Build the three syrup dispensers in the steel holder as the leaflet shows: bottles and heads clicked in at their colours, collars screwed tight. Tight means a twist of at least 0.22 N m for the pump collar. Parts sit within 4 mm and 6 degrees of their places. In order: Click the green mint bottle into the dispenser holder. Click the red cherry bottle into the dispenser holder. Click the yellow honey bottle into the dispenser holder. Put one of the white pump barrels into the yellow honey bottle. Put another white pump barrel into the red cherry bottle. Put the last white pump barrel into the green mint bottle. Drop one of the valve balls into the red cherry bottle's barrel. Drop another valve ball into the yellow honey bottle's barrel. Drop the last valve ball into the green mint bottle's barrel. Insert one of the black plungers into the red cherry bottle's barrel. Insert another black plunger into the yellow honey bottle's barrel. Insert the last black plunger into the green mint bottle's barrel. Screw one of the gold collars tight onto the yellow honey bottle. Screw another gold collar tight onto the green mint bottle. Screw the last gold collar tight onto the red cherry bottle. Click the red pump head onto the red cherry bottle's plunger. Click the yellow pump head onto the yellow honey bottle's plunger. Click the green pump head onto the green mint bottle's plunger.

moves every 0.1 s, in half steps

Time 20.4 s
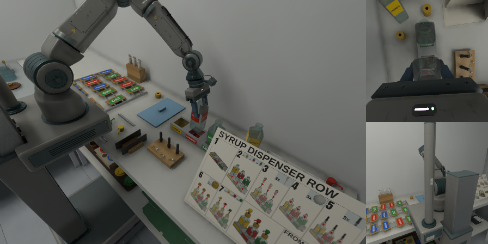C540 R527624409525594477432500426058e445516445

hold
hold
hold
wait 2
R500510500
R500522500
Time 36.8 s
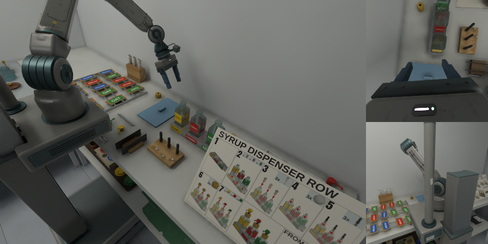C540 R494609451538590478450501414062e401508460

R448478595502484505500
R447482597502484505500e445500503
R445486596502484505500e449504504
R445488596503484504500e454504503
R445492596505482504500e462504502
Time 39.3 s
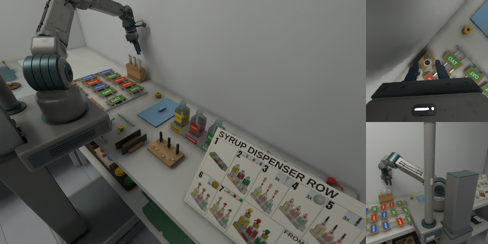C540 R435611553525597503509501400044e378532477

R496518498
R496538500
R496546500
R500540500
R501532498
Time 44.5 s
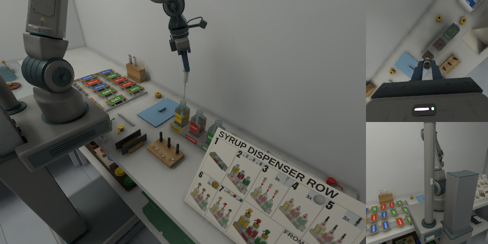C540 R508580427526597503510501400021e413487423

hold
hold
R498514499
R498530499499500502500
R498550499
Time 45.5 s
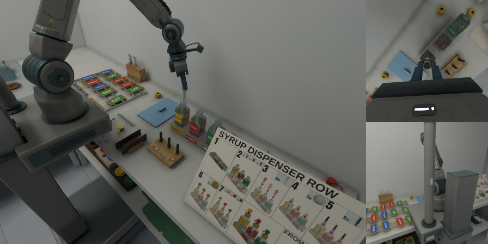C540 R508602427525597503510500400021e422492429

R500540500
R500536500
R500536500
R500534500
R498522499
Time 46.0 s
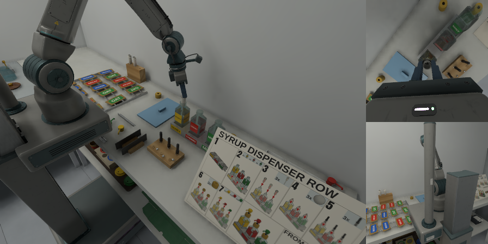C540 R508612427525597503510500400021e427496432

R498508499
hold
hold
R500516500
R500530500
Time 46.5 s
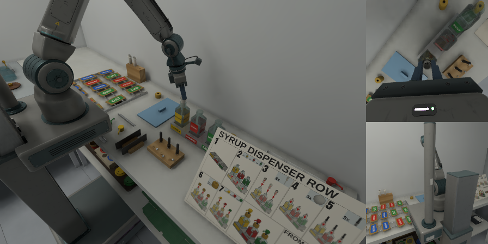C540 R508614427525597503510500400021e429497432

R502528501
R500518500500500500519
R500510500
R500504500
hold
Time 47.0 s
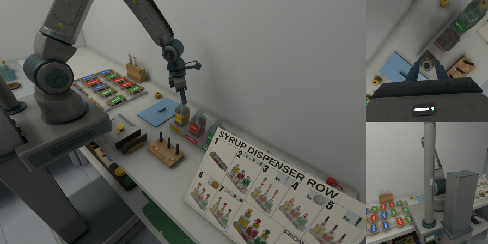C540 R508618427525597503510500400040e432498433

R499494502
R498478504
R493462510
R476458537
R460462565500500500504
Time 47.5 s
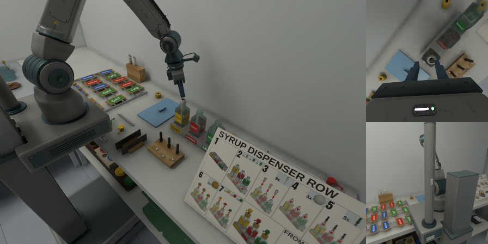C540 R504610433525597503510501400040e426496433

R450474582
R447486588e437498539
R446496590e440504542
R445500591e444506538
R444500589
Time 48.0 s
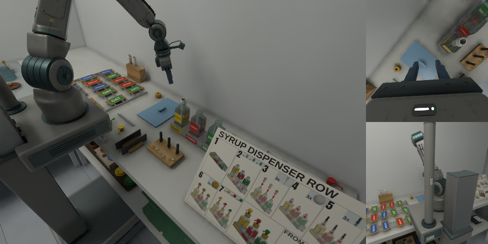C540 R490608456525597503510500401044e409495442

R445498587
R447498588
R446500589500500500500
R446500589
R446498590
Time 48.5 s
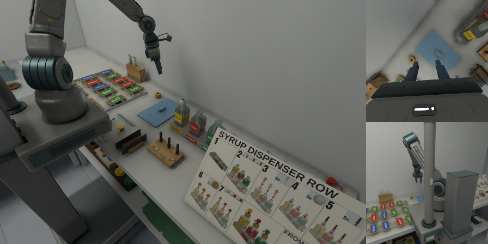C540 R475607480525597503510500400044e395499450

R446500590500500500500
R446500590e450528534
R446500590
R444500589
R447500588
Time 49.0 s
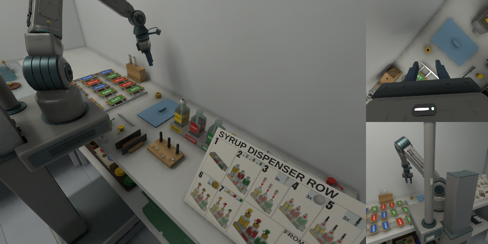C540 R460607504525597502510500400044e383506459

R447500588
R446498590
R444498589e466540530
R445500587
R446500590
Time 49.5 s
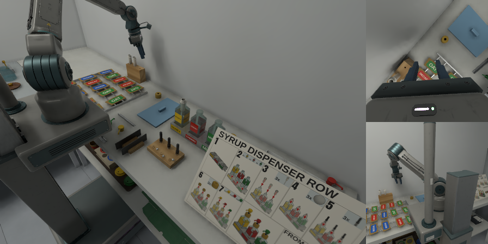C540 R445607528525597502510500400044e374516467

R446500590
R447500588
R447500588
R447502588
R450508580
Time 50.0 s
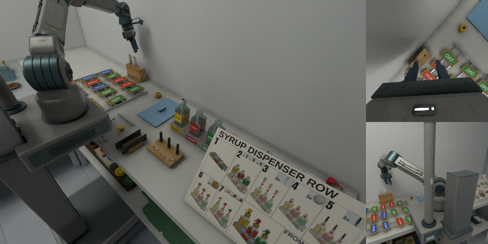C540 R430607552525597502510500400044e373529475

R458514569
R473520547
R484522528
R494514513
hold
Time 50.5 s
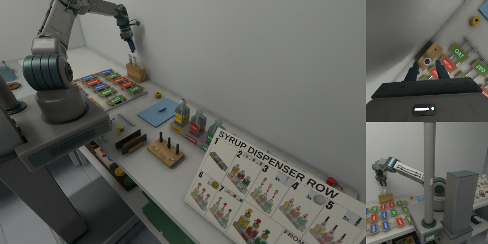C540 R425611561525597503510500400044e375539480

hold
hold
R500518500501502498500e489514504
R500538500
R500546500
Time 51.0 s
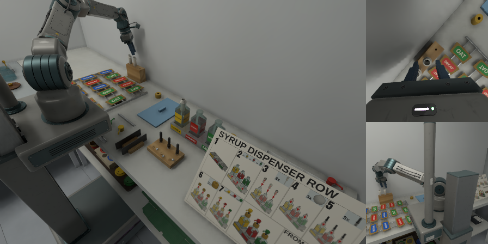C540 R424617561526597503509501400044e374542481

R503538499
R503530499
R500522500
R500514500
R500508500
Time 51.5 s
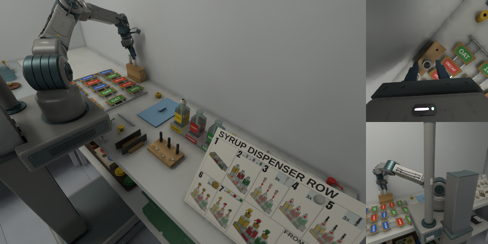C540 R425623561526597503509501400044e374545482

hold
hold
R500498500500500500460
R501498498500500500460
R501500498500500500468
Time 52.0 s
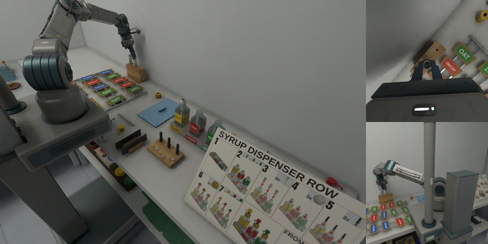C540 R425623561526597503509501400021e374545482

R500500500
hold
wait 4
R500474500
R500444500
R501416498
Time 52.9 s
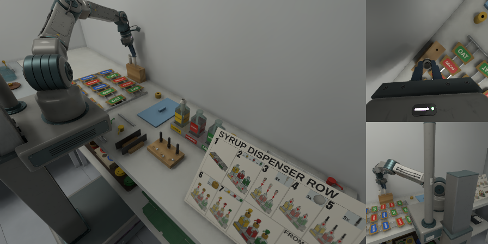C540 R425618562526597503509501400021e374542481

R501402498
R501396498
R507400490e506464483
R519412469
R535426446
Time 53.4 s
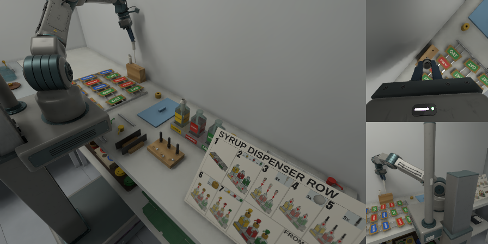C540 R426592559526597503509501400021e375531476

R549444426
R555462418
R557476414
R558482412
R558486410e502452459
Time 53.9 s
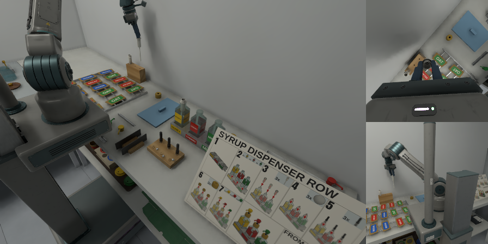C540 R441582537526597503509501400021e375513464

R558488410e506458461
R558492412e512458461
R558492410e516460461
R560494411e520464463
R560494411e523466462
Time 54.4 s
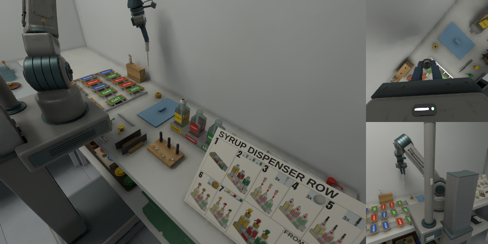C540 R457580513526597503509501400021e379502454

R558494410e524468463
R558494410
R558496410
R560496411
R558494410
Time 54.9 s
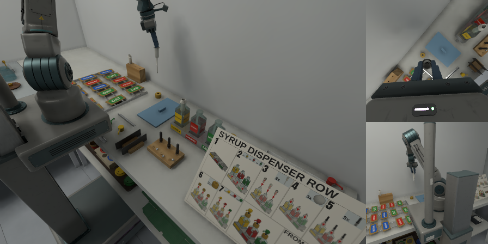C540 R473579489526597503509501400021e387494444

R558494410
R558494410e532484471
R560496411e533488473
R559496413e536488475
R558494410e536490475
